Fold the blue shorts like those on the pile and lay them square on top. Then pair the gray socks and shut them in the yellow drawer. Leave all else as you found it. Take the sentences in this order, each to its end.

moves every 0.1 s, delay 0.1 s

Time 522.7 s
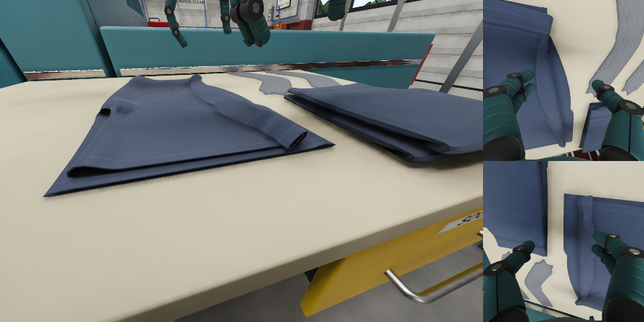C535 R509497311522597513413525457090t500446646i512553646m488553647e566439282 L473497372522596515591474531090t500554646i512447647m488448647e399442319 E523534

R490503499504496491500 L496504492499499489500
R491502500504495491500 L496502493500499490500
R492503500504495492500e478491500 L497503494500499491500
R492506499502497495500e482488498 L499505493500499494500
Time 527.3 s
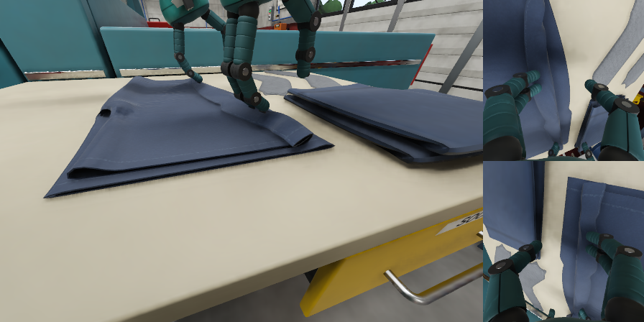C535 R508514315533592520422538451065t500459646i512541646m488542647e559440284 L478512364535592515585462535066t500541646i512458647m488459647e394448317 E523534

R493501495498500503500t500503500i500488500m500488500 L494502492499498503500t500497500i500512500m500512500
R493501495498499504500t500509500i500488500m500488500 L493502493499498504500t500490500i500512500m500512500
R493501495498499504500t500512500i500488500m500488500 L494501494498499504500t500488500i500513500m500512500
R494501496497500503500t500512500i500488500m500488500 L495501494498499504500t500488500i500513500m500513500
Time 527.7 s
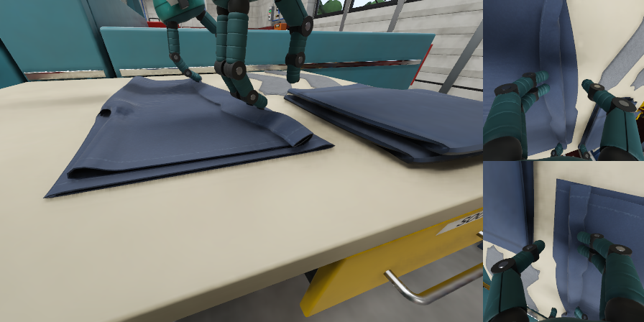C535 R505514313527594518420533450046t500464646i512527646m488528647e559442284 L474513360530595513587468538046t500535646i512471647m488473647e393447316 E523534

R495501496497500503500t500513500i500490500m500489500 L495502494498499504500t500488500i500512500m500507500
R495501496498500503500t500513500i500495500m500494500 L496502494498499503500t500488500i500506500m500506500
R495502497498500503500t500503500i500499500m500498500 L497501495499499503500t500497499i500504499m500504499
R496502497498500503500t500509497i500492498m500492498 L497501495499498504500t500488495i500511496m500513496
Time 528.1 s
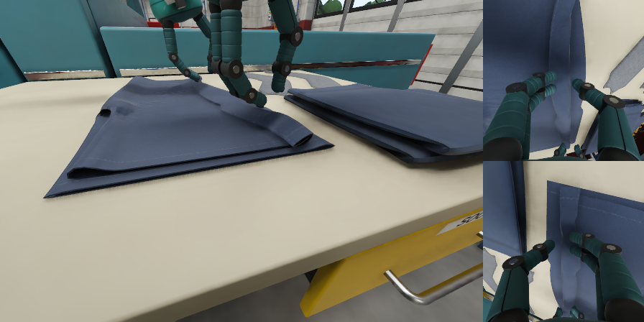C535 R502515311522596514419526448019t500480646i512517647m488517647e560443285 L472514357524596511588474541020t500520646i512483647m488483647e394446316 E523534

R496501497498499504500t500504500i500498500m500498500 L497502496498498504500t500497499i500503499m500502499
R497501498498499503500t500510497i500494498m500494498 L497502496498499503500t500488496i500508497m500507497
R497502498498500503500t500500501i500502501m500502501 L497502496499499503500t500503503i500496502m500496502
R496502498499500503500 L497502496499499503500t500499500i500501500m500502500
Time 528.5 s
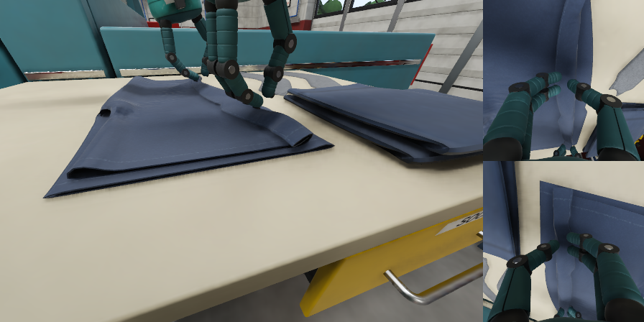C535 R500515309518598511418521447008t500487644i512512645m488512646e561445285 L471514355518598510588479543006t500512643i512490645m488490644e394446317 E523534

R497502498499500502500m500503501 L497503497498499503500t500492497i500506498m500507498
R497503498498500502500 L497503497498499503500t500502501i500497501m500497501
R497503498498499503500 L498503497499499503500
R498503498498499503500 L498503497499499503500i500493502
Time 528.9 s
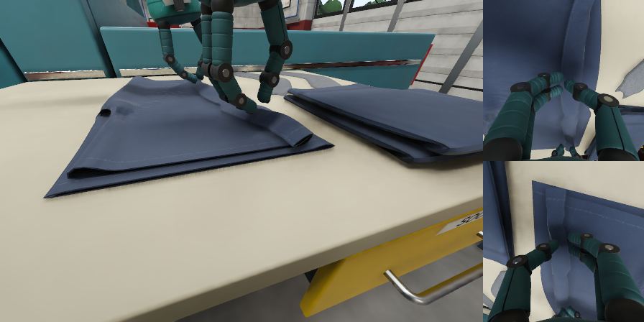C535 R499516308514599509417517446014t500484645i512515647m488515647e562446285 L469516354514599508588484545008t500514644i512489646m488488646e395447317 E523534

R498503498498500503500 L498503497498499502500
R498503498 L499503497498499502500
R498503499499500502500 L499504498499499503500
R499504499498499503500 L499504499499499503500e506497503
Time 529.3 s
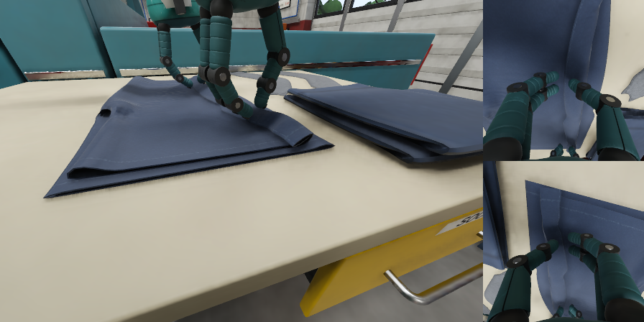C535 R498518308511599507417513446014t500484645i512515647m488515647e563448285 L469517353511599506588488546014t500516645i512485646m488486646e396447318 E523534

R500504500498499503500 L500504499499499502500
R500504500 L501503500499499501500
R499504500 L500504500
R500505500 L499504500
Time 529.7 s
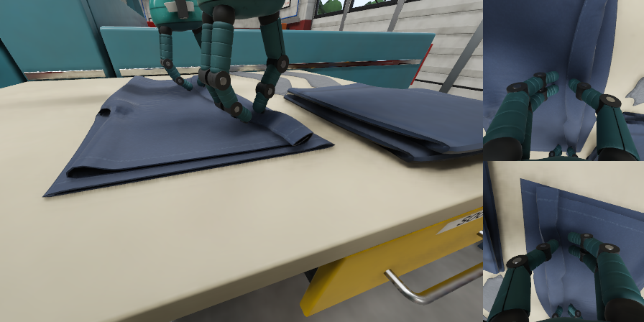C535 R498519308508600505417509445014t500484645i512515647m488515647e564450285 L469519353508600504587491548014t500516645i512485646m488486646e398446319 E523534

R500505500 L500505500
R500505500 L500505500
R500506500 L500505499
R500506500e499499500 L500505500
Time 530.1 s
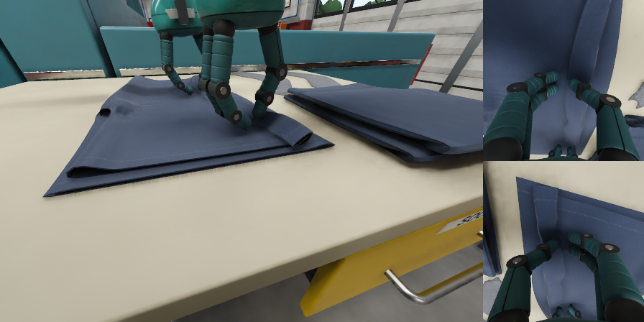C535 R498521308508600505417509445014t500484645i512515647m488515647e564451285 L468520353508600504587491548014t500516645i512485646m488486646e398447319 E523534

R500506500 L500506500
hold
hold
hold
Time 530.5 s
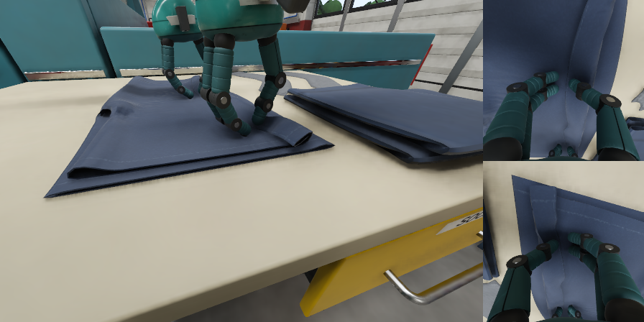C535 R498523308508600505417509445014t500484645i512514647m488515647e564451285 L469522353508600504587491548014t500517645i512485646m488486646e398447320 E523534

R502502501498500503500t500496500i500505500m500505500 L502502501499500503500t500505500i500494500m500494500
R503503502496500505500t500486500i500515500m500515500 L504503502497500506500t500515500i500484500m500483500
R504503503497500504500t500475499i500527499m500526499 L504503503t500526500i500473500m500472500
R503503502t500464498i500537498m500536498 L503502502499500502500t500536498i500462498m500462498
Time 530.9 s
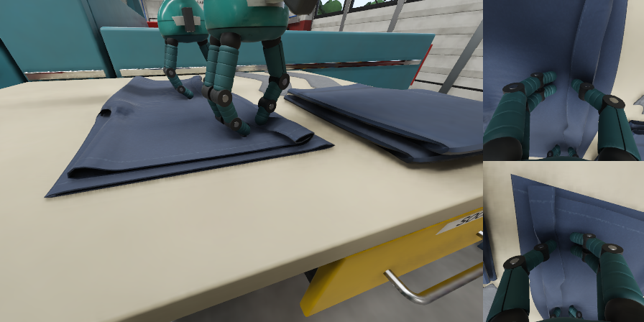C535 R498524308503600502417503445034t500474645i512525646m488525646e567453285 L470522353503600502588496548037t500528645i512475646m488475646e402448322 E523534

R502503501t500460496i500541496m500540496 L501502501t500542496i500455496m500455496
R503502501t500466495i500535495m500534495 L501503501t500539493i500457493m500457493
R503502502499500501500t500482497i500524495m500524495 L502502501t500514499i500468493m500468493
R502501502t500505502i500511497m500511497 L503501502t500495503
